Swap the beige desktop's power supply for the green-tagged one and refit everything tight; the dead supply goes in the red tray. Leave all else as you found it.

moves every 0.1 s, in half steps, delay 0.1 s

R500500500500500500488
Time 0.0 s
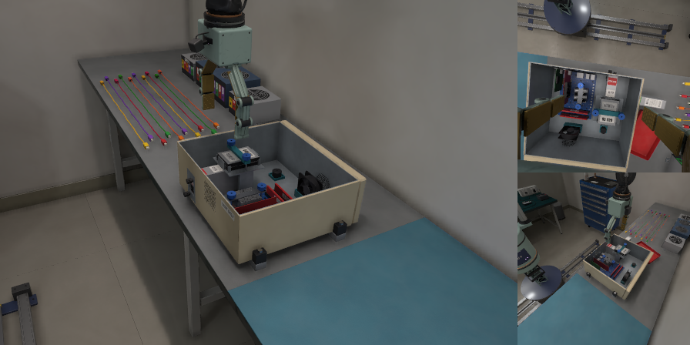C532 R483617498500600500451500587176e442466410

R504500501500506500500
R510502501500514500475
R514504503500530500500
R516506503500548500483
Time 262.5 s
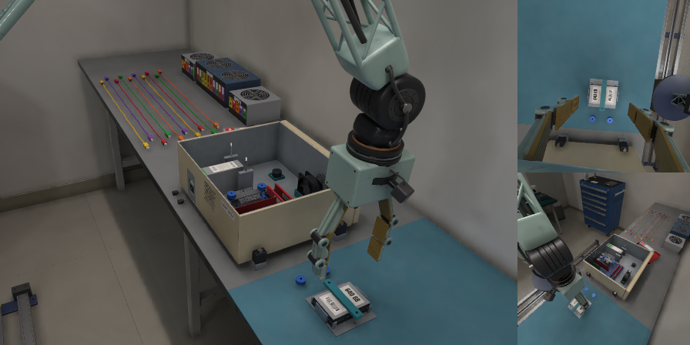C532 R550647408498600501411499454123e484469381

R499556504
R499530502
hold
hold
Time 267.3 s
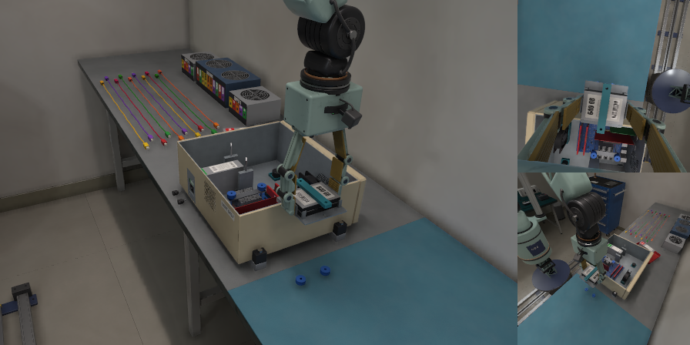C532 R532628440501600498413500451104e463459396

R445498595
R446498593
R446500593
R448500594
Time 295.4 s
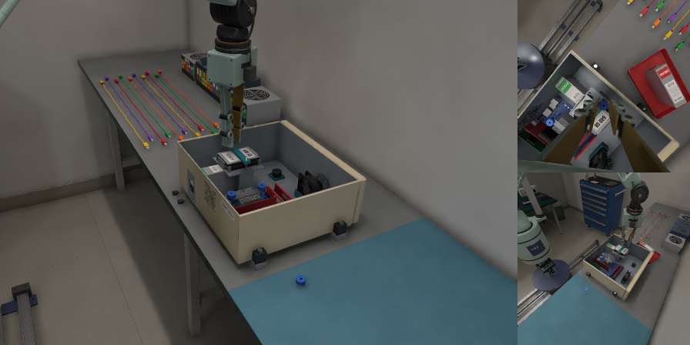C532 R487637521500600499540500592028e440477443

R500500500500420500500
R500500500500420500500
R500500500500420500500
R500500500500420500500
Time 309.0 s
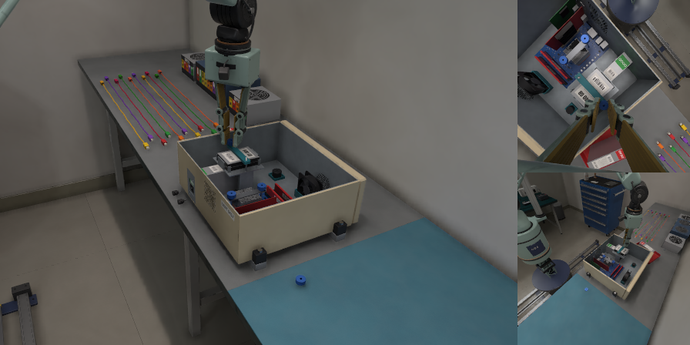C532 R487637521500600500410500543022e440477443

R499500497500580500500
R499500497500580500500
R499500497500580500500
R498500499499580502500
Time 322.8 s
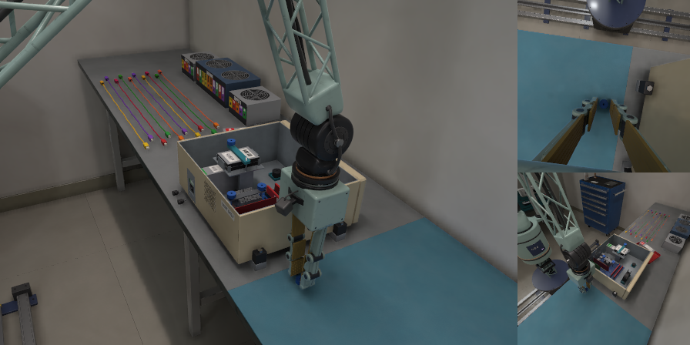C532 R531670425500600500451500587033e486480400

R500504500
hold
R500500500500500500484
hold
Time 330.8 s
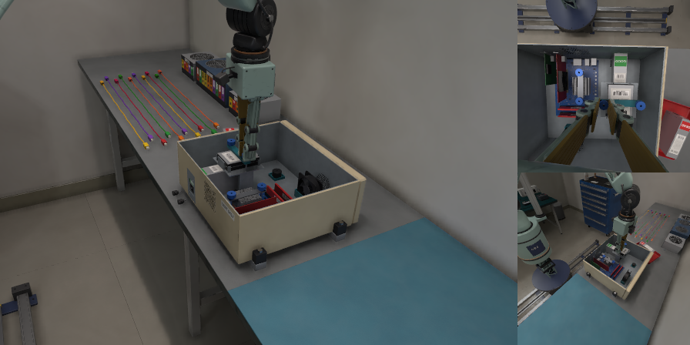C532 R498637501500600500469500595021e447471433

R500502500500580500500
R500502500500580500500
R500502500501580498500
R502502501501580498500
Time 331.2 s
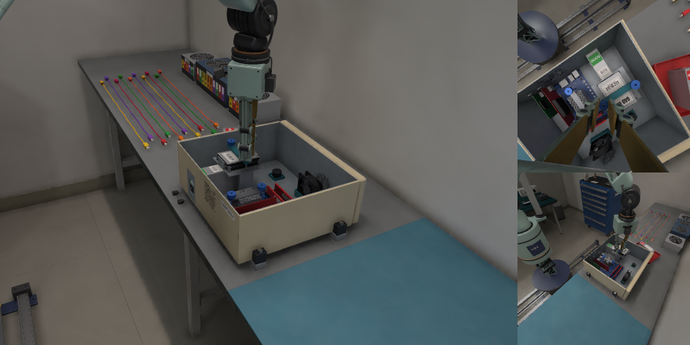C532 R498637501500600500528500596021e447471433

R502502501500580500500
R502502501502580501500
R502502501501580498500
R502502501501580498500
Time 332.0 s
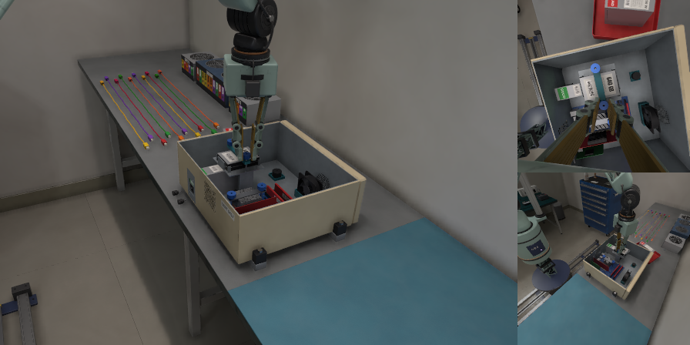C532 R498637501500600500600500508021e447471432

R502502501500578500500
R502502501500554500500
hold
hold
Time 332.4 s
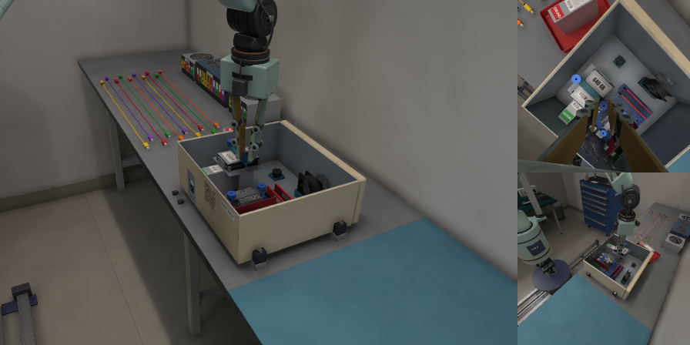C532 R498637501500600499590500456021e447471433

hold
R500500500500500500500
hold
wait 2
R502502501501466498510
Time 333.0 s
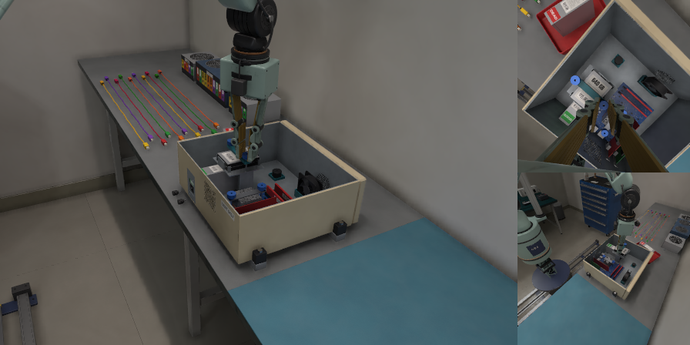C532 R498637501500600499589500455021e447471433

R502502501501432498507
R502502501500418500500
R502502501499418502500
R500500500500420500500
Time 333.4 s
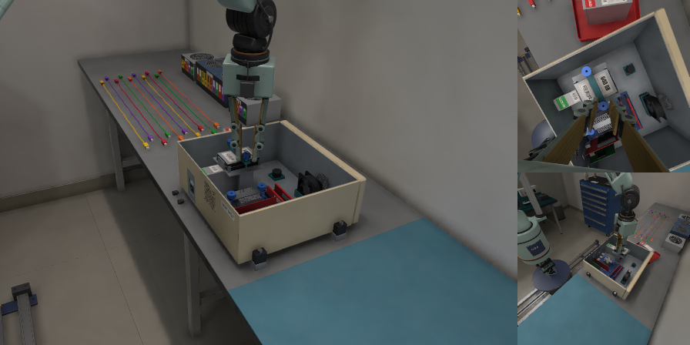C532 R498637501500600500600500501029e447471433

R500500500500420500500
R500500500500420500500
R502500501500420500500
R500500500500420500500
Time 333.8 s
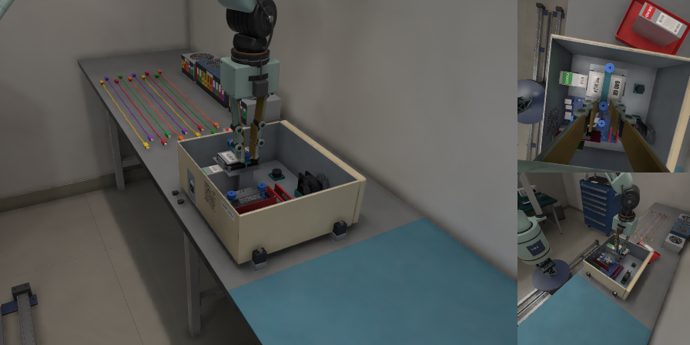C532 R499637501500600500582500557029e447471433

R500500500500420500500
R500500500500420500500
R500500500500420500500
R500500500500420500500
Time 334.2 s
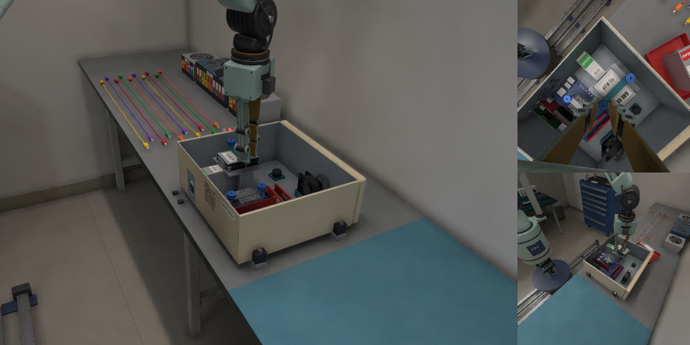C532 R499637501500600500535500594029e447471432

R500500500500420500500
R500500500498420499500
R500498500498420499500
R500500500500420500500
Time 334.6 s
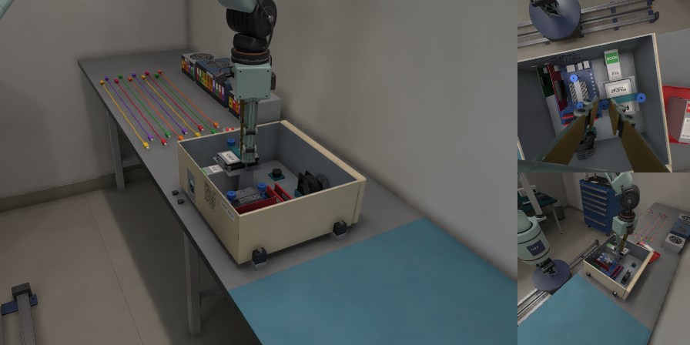C532 R498637501500600500475500597029e447471432

R500500500500420500500
R500500500500420500500
R500500500500420500500
R501500498500420500500
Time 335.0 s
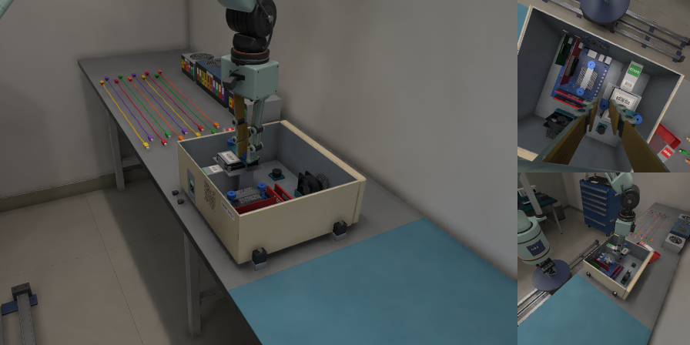C532 R498637501500600500424500565029e447471432

R500500500500420500500
R499500502500420500500
R500500500498420499500
R500500500498420499500
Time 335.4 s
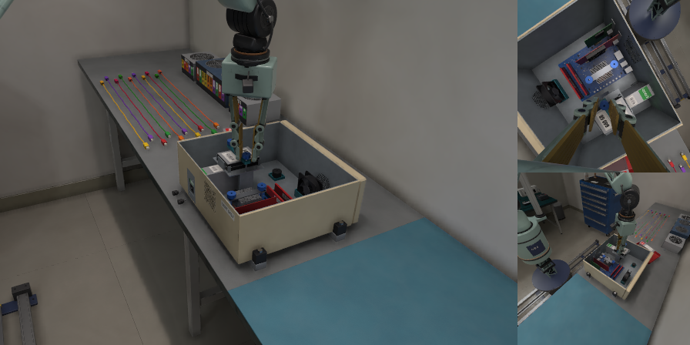C532 R498637501500600500401500510029e447471432

R500500500500420500500
R500498500500420500500
R500498500500422500500
R500500500500422500500
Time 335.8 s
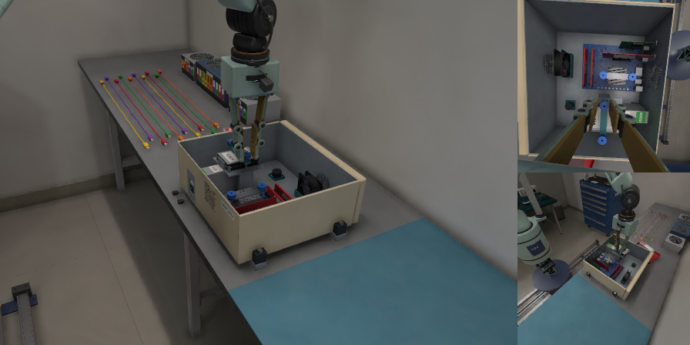C532 R498637501501600500412500452029e447471432

R501500498499420502500
R500500500499420502500
R500500500500420500500
R500500500500420500500
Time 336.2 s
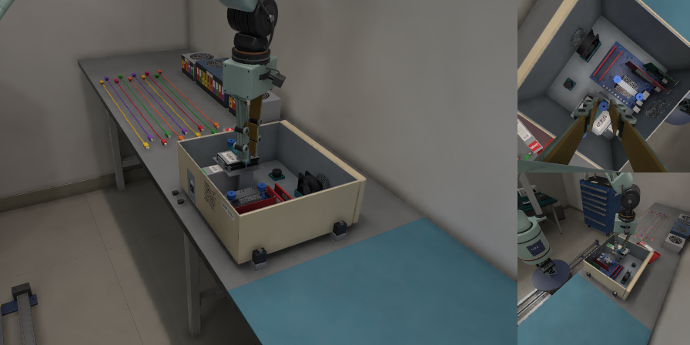C532 R499637501500600500455500411029e447471432

R500500500500420500500
R500500500500420500500
R500500500500420500500
R500500500500420500500
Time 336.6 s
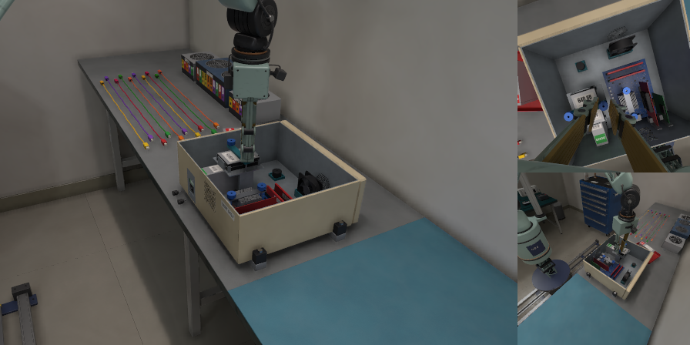C532 R498637501500600500514500401029e447471432

R500500500500420500500
R500500500500424500488
R500500500500474500500
R500500500500538500500
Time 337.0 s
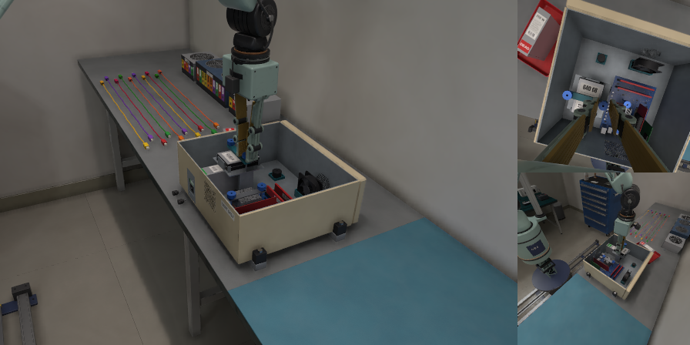C532 R499637501500600500564500423027e447471432

R501500498500574500500
R501500498500582500500
R500500500500582500492
R500500500500582500500
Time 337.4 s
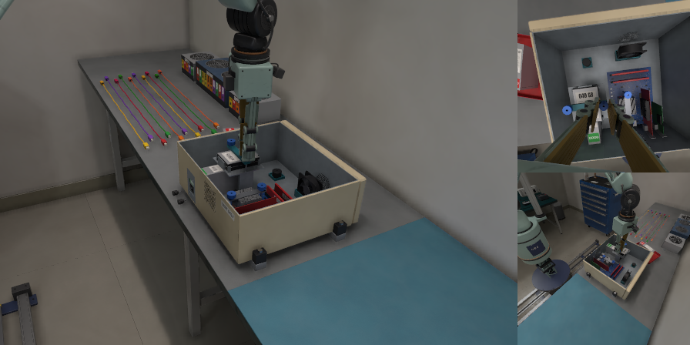C532 R498637501500600500517500401022e447471432

R500500500500582500500
R500500500500580500500
R500500500500580500500
R500500500500580500500
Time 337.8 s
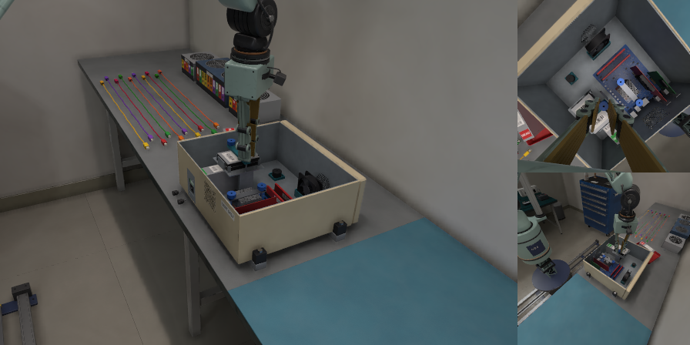C532 R498637501500600500457500410022e447471432

R500500500500580500500
R502500501501580498500
R502500501501580498500
R501500503501580498500
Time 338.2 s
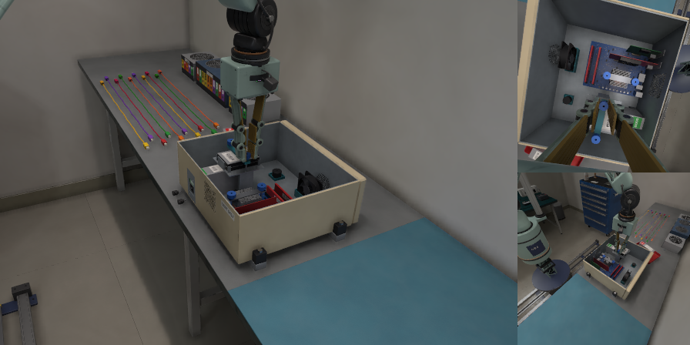C532 R498637501500600500413500450022e447471432

R501500503500580500500
R501500503500580500500
R502500501501580498500
R502500501501580498500
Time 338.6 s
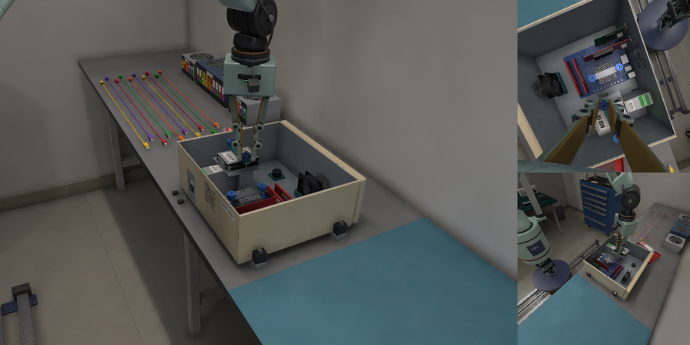C532 R498637501500600499400500509022e447471433

R502500501501580498500
R504500501501580498500
R504500501501580498500
R504500501500580500500
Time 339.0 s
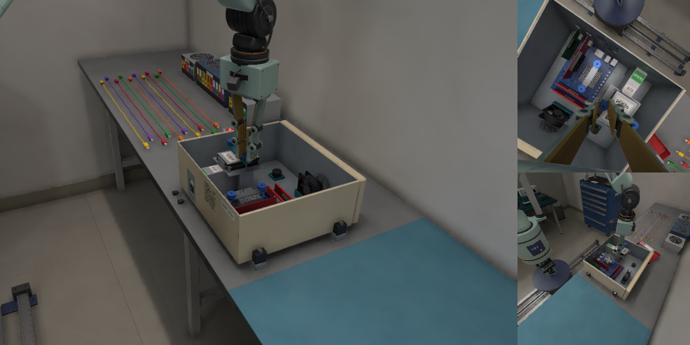C532 R498637501500600500423500564022e447471433

R504500501501580498500
R504500501501580498500
R504500501501580498500
R504500501500580500500
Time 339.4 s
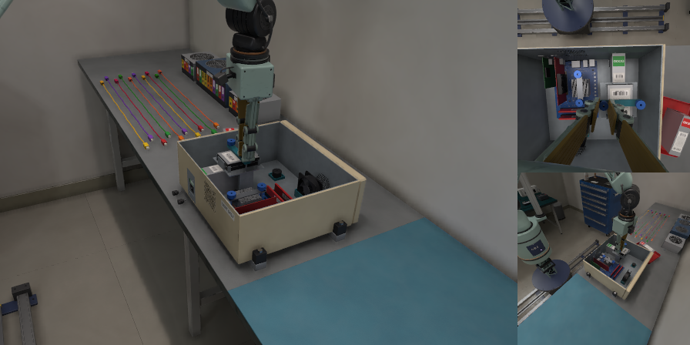C532 R498637501500600500473500596022e447471433

R504500501501580498500
R504500499501580498500
R504500499501580498500
R504500499500580500500
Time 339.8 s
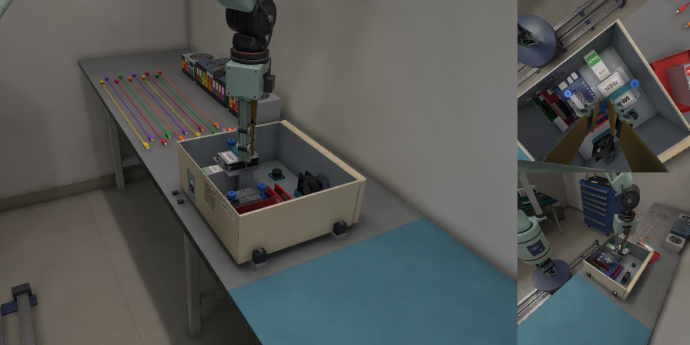C532 R498637501500600500533500594022e447471433

R504500499501580498500
R504500499501580498500
R503500499501580498500
R503500499500580500500
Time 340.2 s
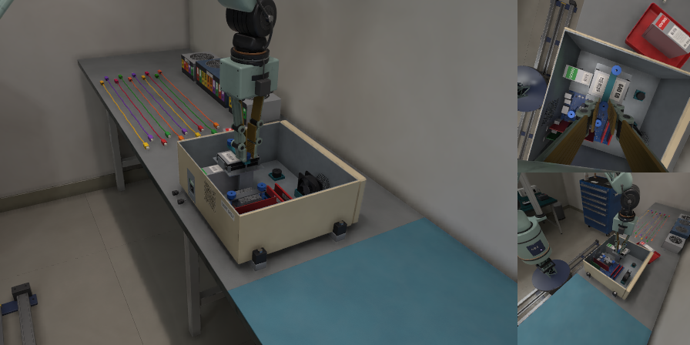C532 R498637501500600500581500559022e447471433

R503500499500580500500
R503500499500580500500
R503500499499580497500
R503500499498580499500
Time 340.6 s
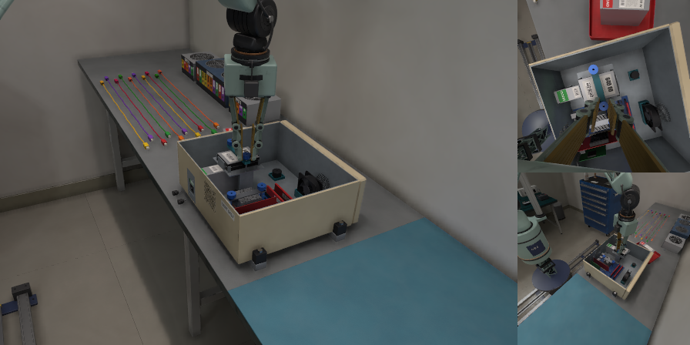C532 R498637501500600500600500503022e447471432

R503500499500578500500
R503500499501558498500
R501500498501528498500
hold
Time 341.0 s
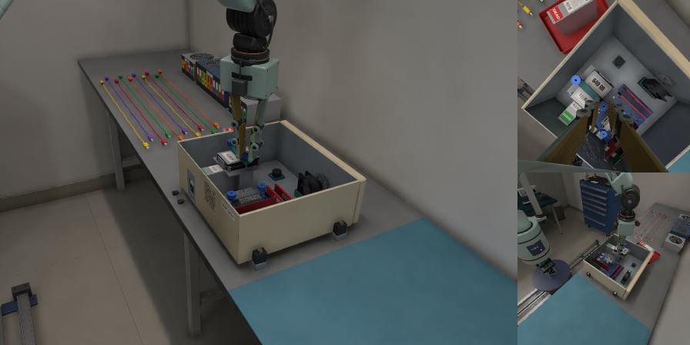C532 R498637501500600500590500456022e447471433

hold
R500500500500500500500
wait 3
R501500498500466500510
R501500498500436500506
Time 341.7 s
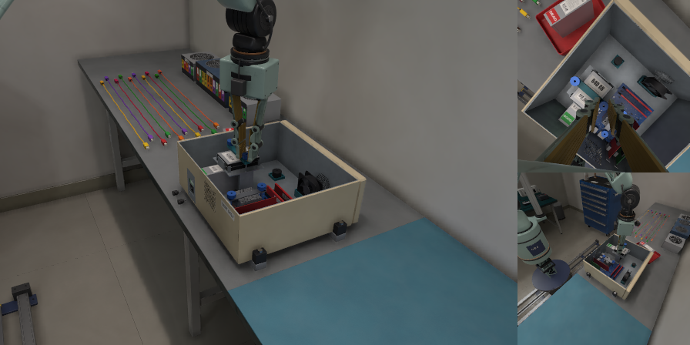C532 R498637501500600500589500454022e447471433

R503500499500424500500
R503500499500422500500
R500500500500420500500
R498500499500420500500
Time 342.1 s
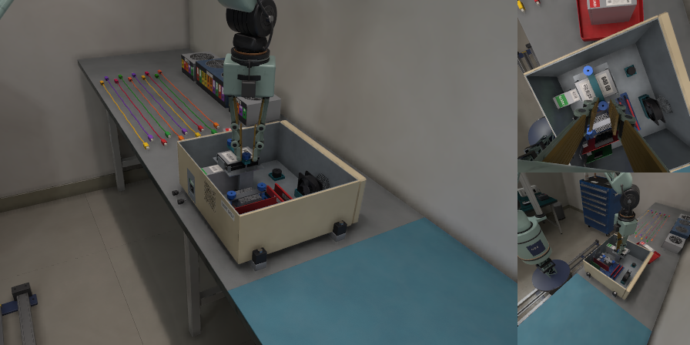C532 R499637501500600500600500505028e447471432

R500500500500420500500
R500500500498420499500
R500500500498420499500
R500500500499420502500
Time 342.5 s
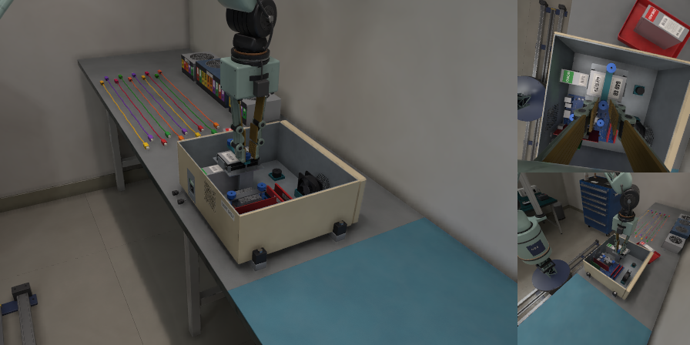C532 R499637501501600500579500561028e447471432

R500500500499420502500
R500500500500420500500
R499500502500420500500
R500500500500420500500
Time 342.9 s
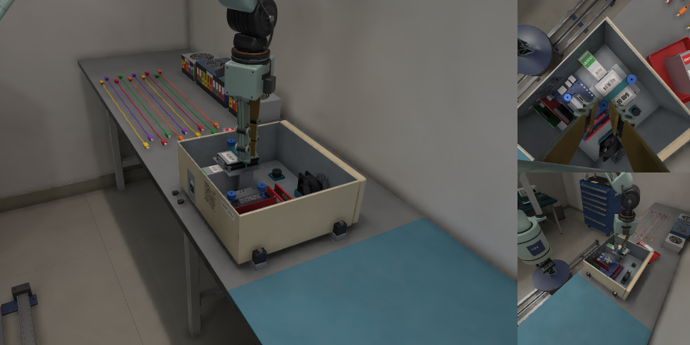C532 R498637501500600500530500595028e447471432

R500500500500420500500
R500498500500420500500
R500500500500420500500
R500502500500420500500
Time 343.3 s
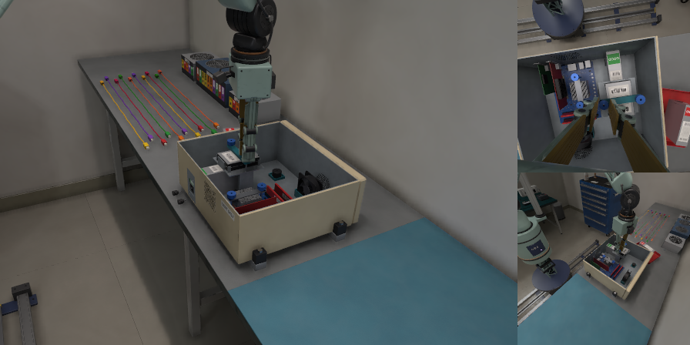C532 R498637501500600500471500596028e447471432

R500500500500420500500
R500500500500420500500
R500500500500420500500
R500500500500420500500
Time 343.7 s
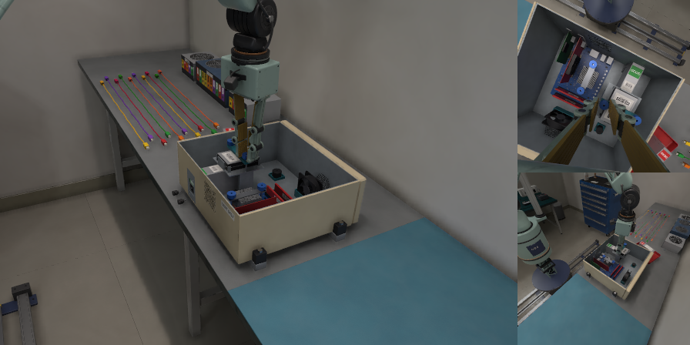C532 R498637501500600500421500562028e447471432

R500500500498420499500
R500500500498420499500
R500500500500420500500
R501500498500420500500
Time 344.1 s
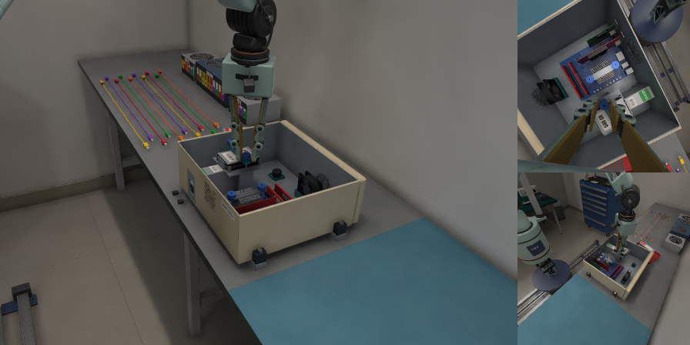C532 R498637501500600500400500506028e447471433

R500500500500420500500
R500500500500420500500
R500500500500420500500
R500500500500420500500
